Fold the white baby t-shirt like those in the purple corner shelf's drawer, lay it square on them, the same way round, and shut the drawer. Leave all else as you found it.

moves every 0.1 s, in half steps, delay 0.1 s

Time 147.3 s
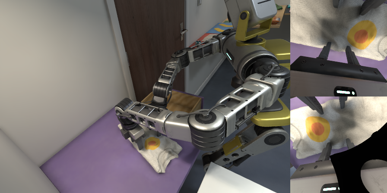C535 R493642376476595482441500580048e538588451 L473642362502600502559500419048e529579319

L500510500
R500510500
L500508500500500497497
L500510500500500497490
R498510501500500497495 L500510500500500500497
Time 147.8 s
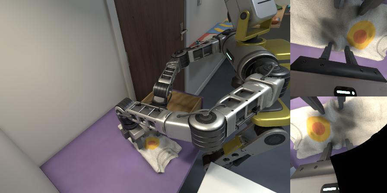C535 R493642376475595482441499580043e538588451 L473642362503600502559500419040e529579319

L502508499
hold
R500512500500500500497
hold
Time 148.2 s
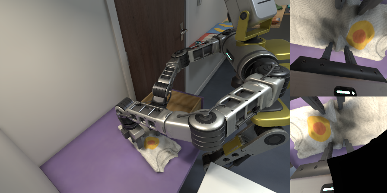C535 R493642376476595482441500580036e538588451 L473642362502600502559500419037e529579319

hold
R500510500500500497497 L502510499500500497496
hold
L500510500502500499497
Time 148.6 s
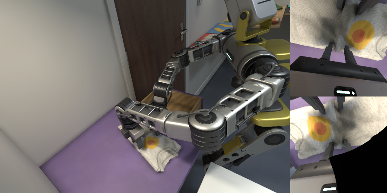C535 R493642376476595482440500580033e538588451 L473642362503600502559500419033e529579319

hold
R500512500500500500495 L500508500500500500497
hold
R500510500502502499495 L500508497500500500495
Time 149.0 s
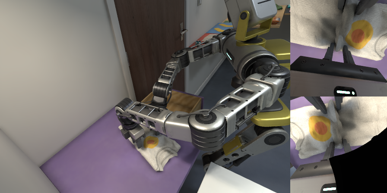C535 R493642376475595482440500580029e538588451 L473642362502600502559500419028e529579319

hold
R498510501500500497497
L500510500500500497500
R498510501500500500497 L500508500500500497495
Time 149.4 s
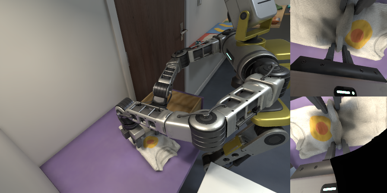C535 R493642376476595482441500581021e538588451 L473642362502600502559501419023e529579319

hold
R500510500502500499495 L500508497500500500495
hold
R500508500499500498497 L500508497500500500497
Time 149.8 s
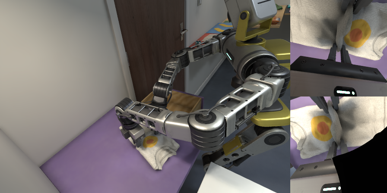C535 R493642376475595483441499581015e538588451 L473642362502600502559500419015e529579319

hold
R500508500500500500494 L500508500499500498494
R500508500502500499494 L499508498499500498494
hold
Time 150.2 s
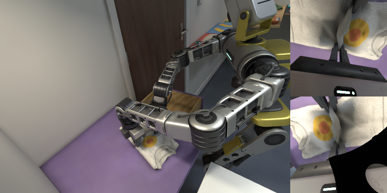C535 R493642376475595482441500581007e538588451 L473642362502600502559500419008e529579319

hold
L502508499
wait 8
R498510501 L502510499
R498508501
hold
L500508497
hold
hold
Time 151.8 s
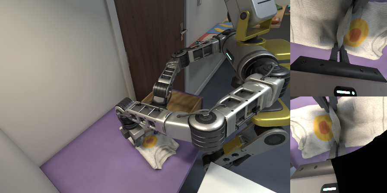C535 R493642376476595482441500581007e538588451 L473642362502600502559500419008e529579319

hold
L502510499
hold
hold
hold
L500508497
hold
hold
L502510499
hold
hold
hold
R498510501
hold
R498508501
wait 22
R498502501 L500502497
R500494500 L500494497
R500484500 L499484498
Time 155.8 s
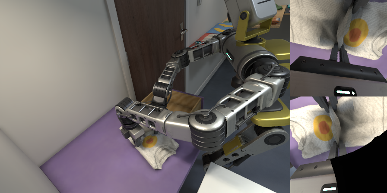C535 R493642376476596483441500581007e538588451 L473642362502600502559500419008e529579319

R501472502 L499474498
R500466503 L499466498
R498462501 L500462500
R500462500 L500460500
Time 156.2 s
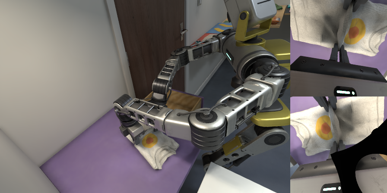C535 R493637377476596483441500581007e538585451 L473637362503600502559500419007e530577318

R503462500 L500462500
R503462500 L500462500
R501462502 L500462500
R501462502 L500462500
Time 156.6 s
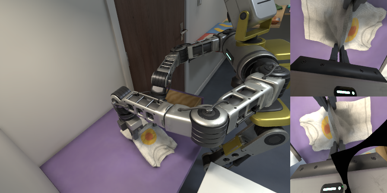C535 R494628377476596483441500581007e537581451 L473629362503600502559500419007e530574318

R501462502 L501462502
R501462502 L501462502
R503462500 L501462502e500478503
R503462500 L501462502
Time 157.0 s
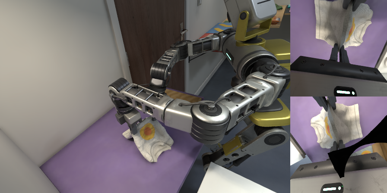C535 R494620377476596483441500581007e537576452 L473620362503600502559500419007e530571319

R501462502 L501462502
R503462503 L501462502
R505464503 L503462503
R505462503 L505462503
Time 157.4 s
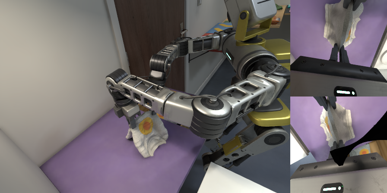C535 R494611377476596483441500581007e537570452 L473611362503600502559500419007e530567319

R505462503 L505464503
R504466505 L505466503
R505472506 L505470503
R505476503 L504476505
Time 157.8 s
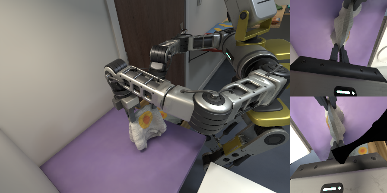C535 R496603378476596483441500581007e538566452 L475603363503600502559500419007e530564320

R504482502 L503484503
L501492502
hold
R500500500 L500500500
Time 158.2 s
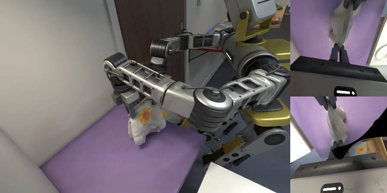C535 R496600379476596483441500581007e538565452 L475600363503600502559500419007e530563321

hold
hold
hold
hold
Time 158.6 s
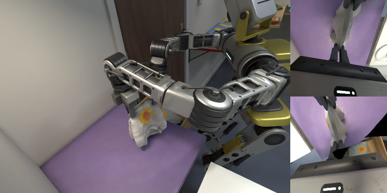C535 R496600379476596483441500581007e538565452 L475600363503600502559500419007e530563321

hold
hold
hold
hold
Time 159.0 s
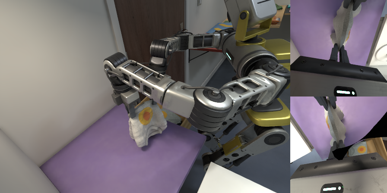C535 R496600379476596483441500581007e538565452 L475600363503600502559500419007e530563321

hold
hold
hold
hold
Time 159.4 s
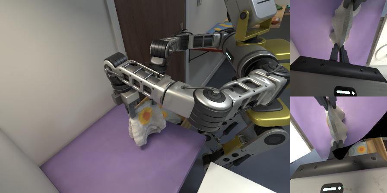C535 R496600379476596483441500581007e538565452 L475600363503600502559500419007e530563321

hold
hold
hold
hold
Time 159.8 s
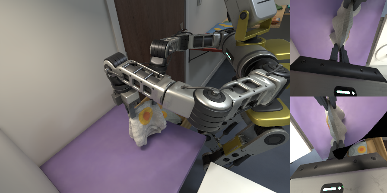C535 R496600379476596483441500581007e538565452 L475600363503600502559500419007e530563321

hold
hold
hold
hold
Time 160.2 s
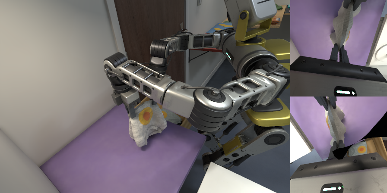C535 R496600379476596483441500581007e538565452 L475600363503600502559500419007e530563321

hold
hold
hold
hold
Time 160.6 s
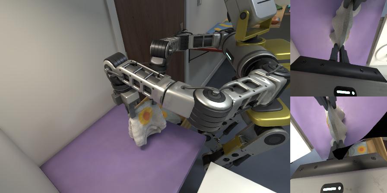C535 R496600379476596483441500581007e538565452 L475600363503600502559500419007e530563321

hold
hold
hold
hold
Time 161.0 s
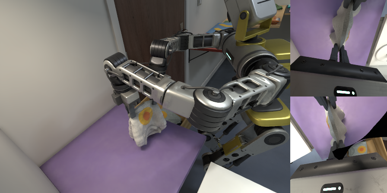C535 R496600379476596483441500581007e538565452 L475600363503600502559500419007e530563321

hold
hold
hold
hold
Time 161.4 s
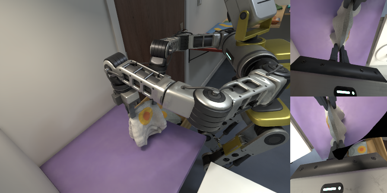C535 R496600379476596483441500581007e538565452 L475600363503600502559500419007e530563321

hold
hold
hold
hold
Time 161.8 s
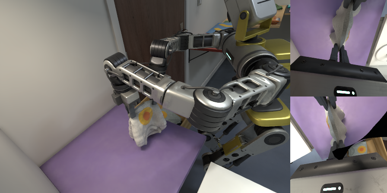C535 R496600379476596483441500581007e538565452 L475600363503600502559500419007e530563321

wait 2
R505498506 L505498506
R511498512 L511496512
R517496520e494508527 L517494520
R521494524500502500500e495506534 L521494524
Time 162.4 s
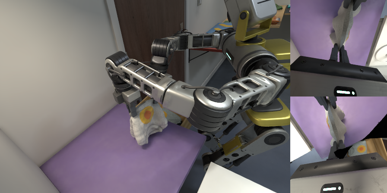C535 R498600381476596483441500581007e537566455 L477600366503600502559500419007e530563320

R525492529e493506538 L524494530501502502500e503492500
R528494532 L528494534e501490502
R529494533 L528494534
R529496533500502500500 L528496534
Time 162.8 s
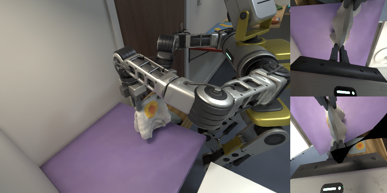C535 R504598388476595483441500581007e536567463 L483599373502600502558501419007e530561321

R528496534 L528494534502502499500
R528496534 L528496534
R529498536 L529498536500502500500
R529500536 L529500536
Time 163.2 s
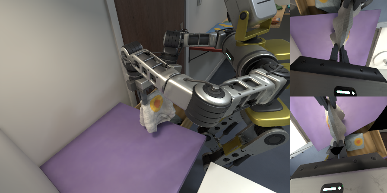C535 R509597394475595483442500581007e536567470 L488598379502600502558501418007e529561322

R527500537 L527500537
R527500537499500498500 L526500539
R527502540 L527502540e495490515
R527502540 L528502542
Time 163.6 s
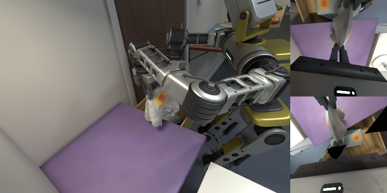C535 R515598402475595482442500582007e536568479 L494598387502600502557501418007e528560325

R527502540 L530500540
R529502539 L527500540
R527502540 L526502539
R526502539 L526502539
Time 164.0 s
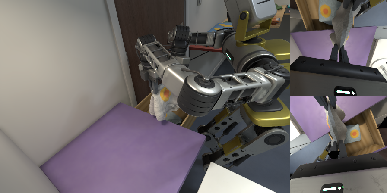C535 R521598411475595482442500582007e538570487 L500598396502600502557501418007e526559329

R523502536e513492536 L525502537
R523502533e516480536 L525502534
R522502531e516484536 L522502531
R522504528 L521504530
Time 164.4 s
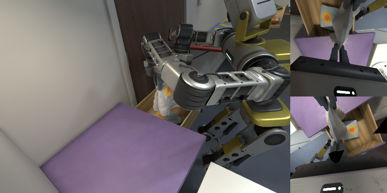C535 R527598419475595482442500582007e542568498 L506599404502600502557501418007e524558335

R522516526 L522514526
R521526521 L521524521
R518534514 L518534514
R512540508 L512540508
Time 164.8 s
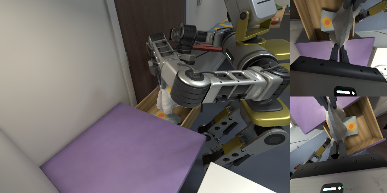C535 R531602423475595482442500582007e543570502 L510602409502600502557501418007e523558338

R507542502 L508544503e497514497
R503542500 L503542500
R502544499 L502542499
R500544500 L499544498
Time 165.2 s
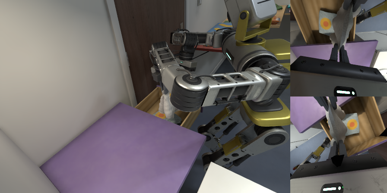C535 R533611424476595482442500582007e544575504 L512611410502600502557501418007e522562337

R499540498 L499542498
R499536498 L499538498
R500530497 L500530497
R502522499 L499522498
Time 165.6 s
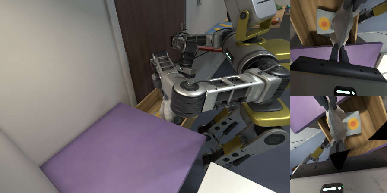C535 R532621424476595482442500582007e544581504 L511621409502600502557501418007e522567337

R500510500 L500510500
L500504500
R500500500
hold
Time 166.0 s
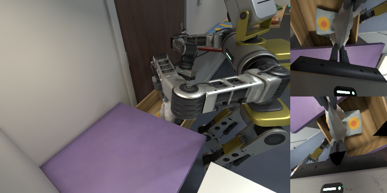C535 R533622424476595482442500582007e545581504 L511622409502600502557501418007e522568337

hold
hold
hold
hold
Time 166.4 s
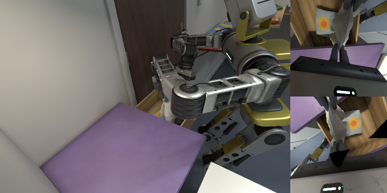C535 R533622424476595482442500582007e544581504 L511622409502600502557501418007e522568337

hold
hold
hold
hold
hold
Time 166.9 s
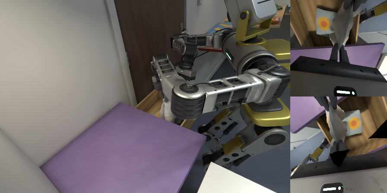C535 R533622424476595482442500582007e544581504 L511622409502600502557501418007e522568337

hold
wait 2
R502502496 L502502496
R503504492 L503504492
R504506486 L504506486
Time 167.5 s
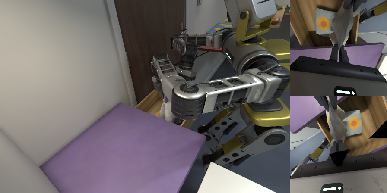C535 R533622423476595482442500581007e544581504 L511623409502600502557501418007e522568336

R504508483501502502500 L505508485
R504512483 L505512482
R505514482 L505514482
R504516483 L504516483
